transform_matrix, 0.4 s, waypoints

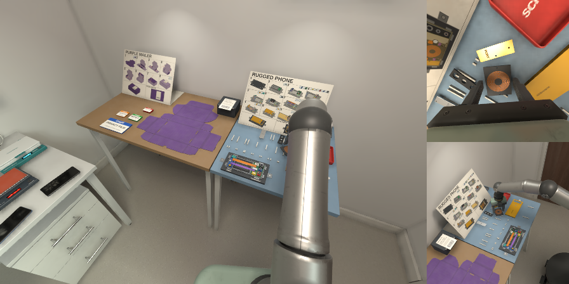R 670 -191 24, 4 10 -99, -92 -38 -7, 66. Base. Camera 14 156 690, 71 5 -70, 7 -100 0
matrix: 0.383 -0.923 0.035 0.670 -0.921 -0.378 0.097 -0.191 -0.076 -0.070 -0.995 0.024; gripper: 0.066
base: 0.000 0.000 0.000

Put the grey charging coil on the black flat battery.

matrix: 0.383 -0.923 0.036 0.669 -0.921 -0.378 0.096 -0.190 -0.075 -0.070 -0.995 0.018
